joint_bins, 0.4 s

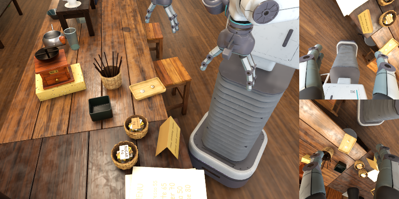R joints 51 134 -29 130 -53 86 102, 284 -400 1137, 0 0 -100, 0 100 0, 126, tips 0 -74 146, 12 73 147, -12 73 147. L joints 144 12 -121 82 -43 83 -36, 489 -26 1168, 0 0 -100, 0 -100 0, 126, tips 0 75 146, 12 -74 147, -12 -74 147. Torso joints 233. Camera 1017 95 1592, -54 -43 -72, -59 81 -4

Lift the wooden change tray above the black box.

120 108 133 118 114 132 85 202 128 139 128 128 115 128 128 115 128 107 146 144 145 136 102 106 202 128 116 128 128 141 128 128 141 128 128
